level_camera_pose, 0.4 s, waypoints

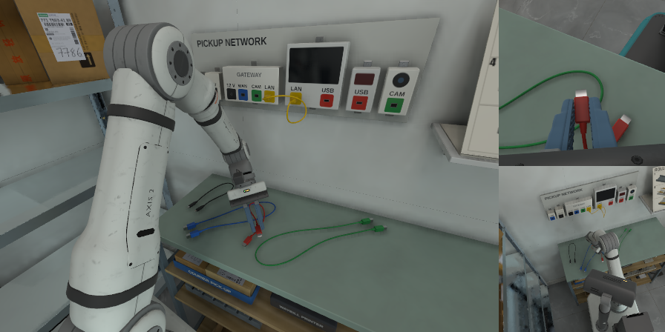R 4 468 471, 25 79 -56, -97 21 -13, 15. Base. Camera 549, -2 49 87, 100 4 0
R501617368525579444403521487015 B500500500

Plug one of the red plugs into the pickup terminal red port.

R510609362556574462421532447000
